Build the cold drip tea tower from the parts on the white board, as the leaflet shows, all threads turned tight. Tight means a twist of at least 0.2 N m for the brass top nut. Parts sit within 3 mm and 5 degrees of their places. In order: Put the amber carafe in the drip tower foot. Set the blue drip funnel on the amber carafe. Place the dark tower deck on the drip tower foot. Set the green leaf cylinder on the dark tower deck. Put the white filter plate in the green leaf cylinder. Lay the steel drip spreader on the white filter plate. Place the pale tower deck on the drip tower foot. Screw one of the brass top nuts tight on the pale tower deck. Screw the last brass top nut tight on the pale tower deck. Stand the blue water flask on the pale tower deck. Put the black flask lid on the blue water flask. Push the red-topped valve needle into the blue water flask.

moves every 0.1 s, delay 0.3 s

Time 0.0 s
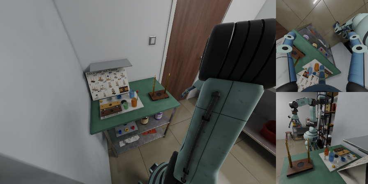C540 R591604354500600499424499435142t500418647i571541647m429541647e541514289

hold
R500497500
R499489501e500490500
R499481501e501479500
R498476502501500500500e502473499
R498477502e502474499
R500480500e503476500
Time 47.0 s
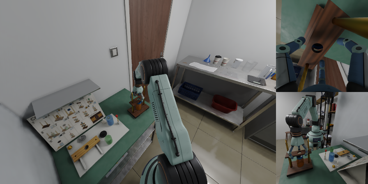C540 R499655411499600500432499574095t500443647i547527647m453528646e515547339

R500456500
R499448498
R498446496
R494449490
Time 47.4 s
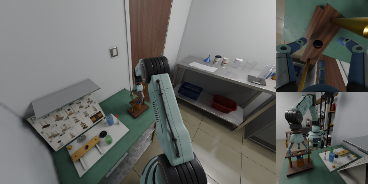C540 R499645411499600500432499574092t500446647i547527646m453527646e516541335

R487455479
R479465468
R474479460
R471492455499499500500
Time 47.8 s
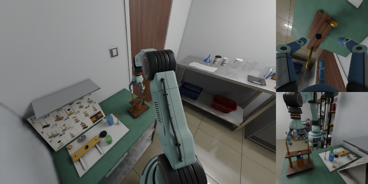C540 R497622407499600500433499574092t500446647i547527646m453527646e516532325

R471501454499498500500
R471509456500495500500
R472517458500490500500
R473525459499486500500
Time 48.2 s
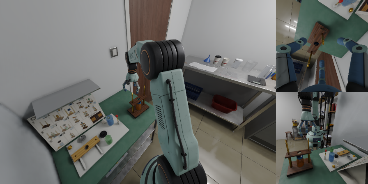C540 R486615390499600500432499573092t500446647i547527646m453527646e513523311

R475530461499484500500
R476532462500483500500
R476532463500482500500
R476534463500481500500
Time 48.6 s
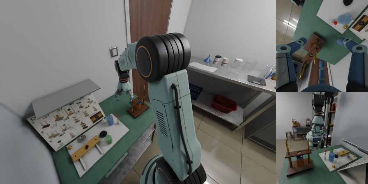C540 R473624371500600500421500561092t500446647i547527646m453527646e510520304

R476534463500482500500
R476533462500482500500
R476532463500482500500
R476533463499482501500
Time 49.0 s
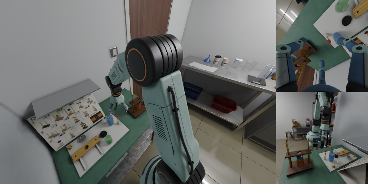C540 R463638355500600500407500537092t500446647i547527646m453527646e503521302

R476534462499482501500
R478531466500484500500
R481529470500486500500
R486525479500490501500
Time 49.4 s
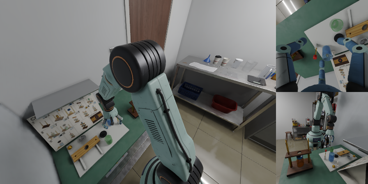C540 R452653339500600500401500510092t500446647i547527646m453527646e494525301

R493518489500494501500
R498511496
R499506499
R500503499
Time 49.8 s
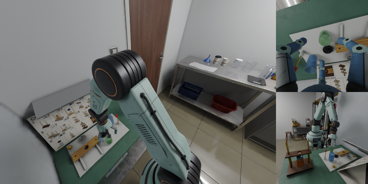C540 R445664328500600501400500492092t500446647i547527646m453527646e485530301

hold
hold
R500500500500499500500
hold
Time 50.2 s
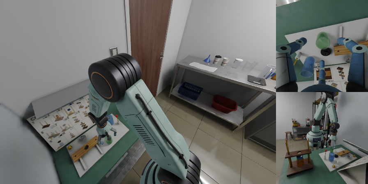C540 R444667327500600500400500490092t500446647i547527646m453527646e484531301

hold
R500507498t500505500i494497500m505497500
R500515496t500511500i489494500m511494500
R499519497t500512500i489494500m511494500
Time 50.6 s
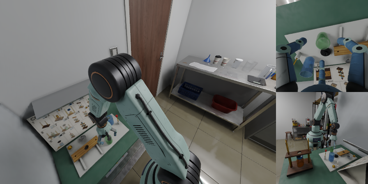C540 R444667327500600500401500489092t500446647i547527646m453527646e484531301

R499520499t500507500i495497500m505497500
R500516500t500504500i495497500m505497500
R501511500t500504500
R500505500i496498500m504498500
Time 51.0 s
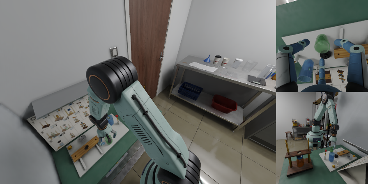C540 R444673326500600500401500490070t500457647i537522646m463521647e479536304

R500503500t500501500i500500501m501500500
Rt500501500i500500501m501500500
hold
Ri499499500
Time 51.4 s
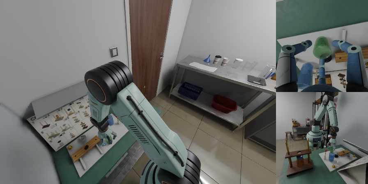C540 R444677326500600500401500490061t500461647i533519646m467519647e478538305

hold
Rt500505500i495497499m504497500
hold
Rt500505500i495497500m504497500
Rt500505500i496498500m504497500
Rt500505500i496498500m504498500
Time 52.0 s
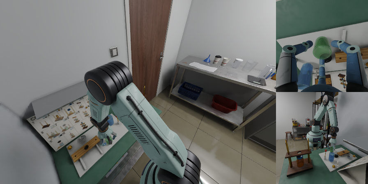C540 R444678326500600500401500490054t500465647i530517646m470518647e478538305

Rt500505500i496497500m504498500
Rt500502499i497498499m503499499
Rt500505498i493496497m507496497
Rt500508497i489493496m511493496
Rt500509497i488493496m511493496
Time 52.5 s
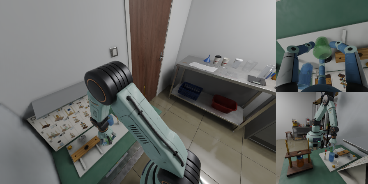C540 R444678326500600500401500490046t500470647i527516647m473516646e478538305

R500498500
R502491502i489494496
R507483505
R518479513
R528477523500499499500
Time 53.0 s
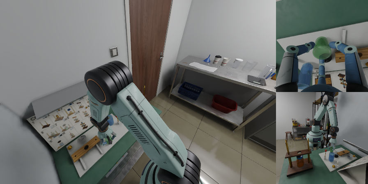C540 R444676326499600500401500490045t500470646i526515646m474515646e479537305

R535478529
R538479532500499500500
R539479532500498500500
R540479532
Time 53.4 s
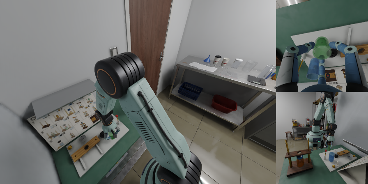C540 R455667335500600500401500489045t500470646i526516646m474515646e489530306

R540480532500499499500
R539480532500498499500
R539480532
R539480532501499499500
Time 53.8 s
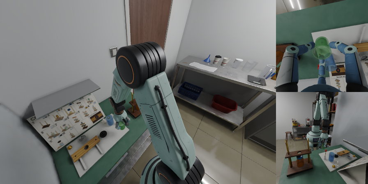C540 R473658348499600500401499486045t500470646i526516646m474515646e502524307

R539479532501498499500
R539480531i490493496m511495496
R540479532500498499500
R539480532
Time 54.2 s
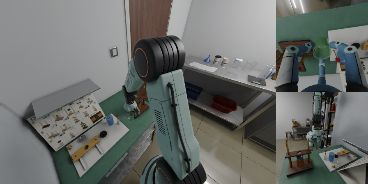C540 R490649362500600500401500484045t500470646i526516646m474515646e512522308

R539480532501499499500
R537480533501499499500
R527482536500498500500
R514485539
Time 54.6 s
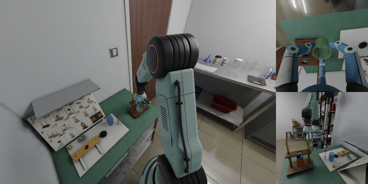C540 R507640375500600500402500482045t500470646i527515646m474515646e520521310

R494491541
R477496542501500499500
R470501539
R471504532
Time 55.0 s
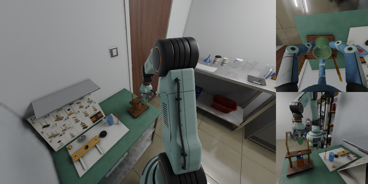C540 R514633392500600499402499480045t500470646i527515646m474515646e522526319

R480507521
R490509511m510494497
R496507504
hold
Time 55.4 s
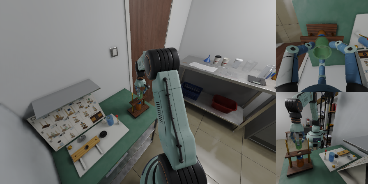C540 R503635406501600499402501480045t500470646i527515646m474515646e517535329

R500501501
hold
R500500500
hold
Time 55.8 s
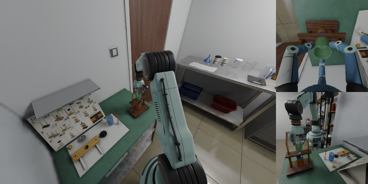C540 R502637407500600500402500480045t500470646i527515646m474515646e517537331

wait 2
R500501501
R499503501
R499505501
R500506500
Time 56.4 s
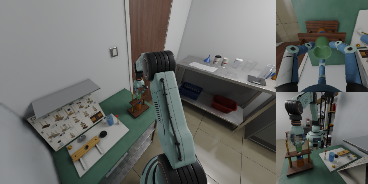C540 R502637408500600500402500480045t500470646i527515646m474515646e517537331

R500507500
R500507500
R500508500i489494496m509493496
R500507500
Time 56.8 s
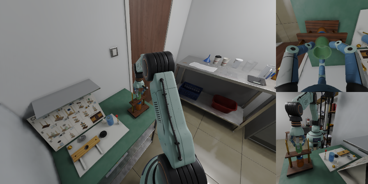C540 R502640408500600500402500480045t500470646i527515646m474515646e516538332

R500506499
R500505499
hold
hold
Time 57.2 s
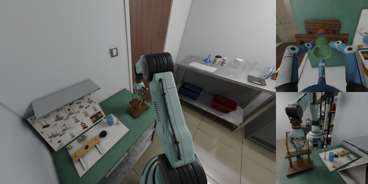C540 R501643408500600500402500480045t500470646i526515646m473514646e516539333

hold
Rt500507498i492495498m508496498
R500499500t500502499i497498499m503499499
Rt500499500i501501500m499500500
Rt500497500i503502500m497501500
Rt500495500i504502500m496502500
Rt500494500i505502500m495503500
R500499500t500496500i503502500m497503500
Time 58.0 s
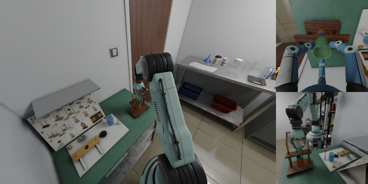C540 R501644408500600500402500480048t500468647i528516647m472515646e516539333

R500490500i502501500
R500478500
R500465499
R498456499
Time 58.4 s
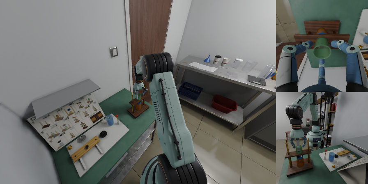C540 R501643408500600500402500480059t500463647i532519647m468518647e516539332

R490452495
R481454491
R469464485
R459477481
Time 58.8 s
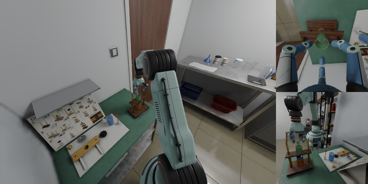C540 R501627407500600500402500480059t500462647i533519647m468519647e517533327

R455490478
R453498477499499501500
R454508477499498501500
R455516479
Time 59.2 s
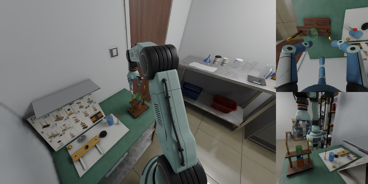C540 R486613401501600501402501480059t500462647i533519647m468519647e511529320

R458525481500497500500
R462531482500496500500
R464535482500496501500
R465536483500496501500
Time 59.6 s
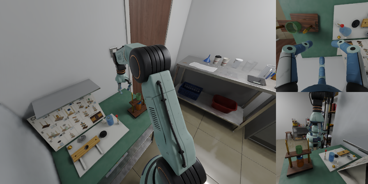C540 R466617392501600500402501478059t500462647i533519647m468519647e503531318

R465537483500495500500
R465536483500495500500
R465536483500496501500
R466536484500496501500
